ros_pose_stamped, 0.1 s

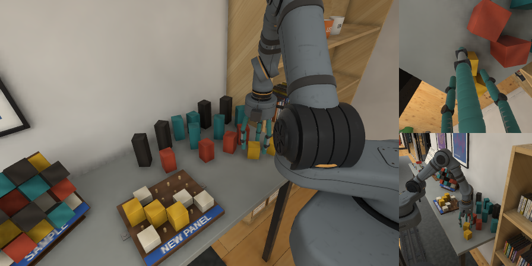R 451 -137 57, 0 0 -100, 100 -7 0, 72. Base. Camera 89 398 557, 65 -49 -57, -63 -77 -5
pose: {position: {x: 0.4507, y: -0.1369, z: 0.0574}, orientation: {x: -0.731, y: -0.683, z: 0.000, w: 0.001}}
gripper: {position: 0.0722}
base: {forward: 0.0000, left: 0.0000, turn_left: 0.000}

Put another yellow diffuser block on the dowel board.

pose: {position: {x: 0.4507, y: -0.1369, z: 0.0514}, orientation: {x: -0.730, y: -0.683, z: 0.000, w: -0.001}}
base: {forward: -0.0001, left: 0.0000, turn_left: 0.000}
